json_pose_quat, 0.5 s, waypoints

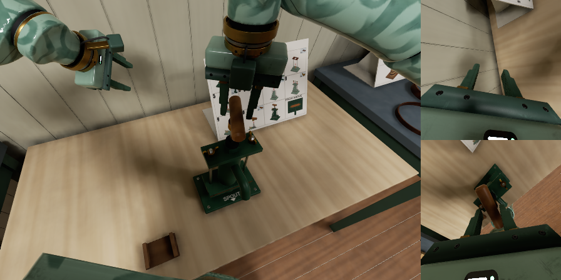R 417 3 339, 0 1 -100, -5 -100 -1, 38. L 543 300 300, 63 -14 -76, -77 -2 -63, 50. Base. Head 9 52. Camera 150 12 583, 61 10 -79, 16 -99 0
{"right": {"position": [0.417, 0.003, 0.339], "rotation": [0.003, -1.000, 0.026, 0.002], "gripper": 0.038}, "left": {"position": [0.543, 0.300, 0.300], "rotation": [0.188, -0.654, 0.674, -0.287], "gripper": 0.050}, "base": [0.000, 0.000, 0.000], "head": [0.158, 0.908]}

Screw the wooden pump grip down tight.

{"right": {"position": [0.440, 0.037, 0.355], "gripper": 0.000}, "left": {"position": [0.542, 0.300, 0.300]}}
